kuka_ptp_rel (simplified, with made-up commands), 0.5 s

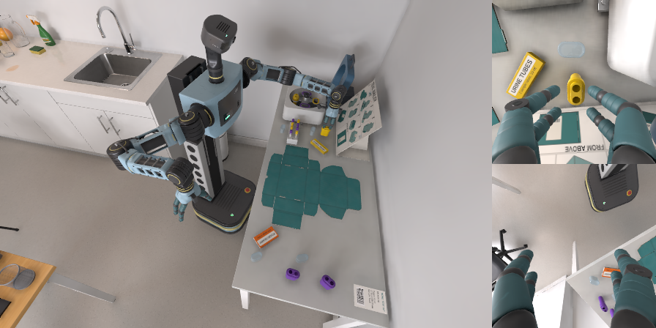R joints 99 128 -81 133 -83 106 115, 218 -471 272, 0 0 -100, 34 94 0, 112, tips 19 -66 131, 19 66 131, -19 66 131, -19 -66 131. L joints 50 52 -45 69 -116 92 107, 530 425 97, 0 0 -100, -16 99 0, 38, tips 19 27 130, 19 -27 131, -19 -27 131, -19 27 130. Torso joints 717. Base. Camera 613 -759 1094, -30 54 -79, 88 47 -1

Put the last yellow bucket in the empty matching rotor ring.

L: PTP_REL {A1 -1.69, A2 -1.35, A3 -0.69, A4 -3.52, A5 -0.88, A6 -3.94, A7 -0.81}
L: GRIP(43.4)
L: SET_thumb({thumb_x 0.0, thumb_y 3.3, thumb_z 0.9})
L: SET_index({index_x 0.0, index_y -3.3, index_z 0.0})
L: SET_middle({middle_x 0.0, middle_y -3.4, middle_z 0.0})
L: SET_ring({ring_x 0.0, ring_y 3.0, ring_z 1.0})
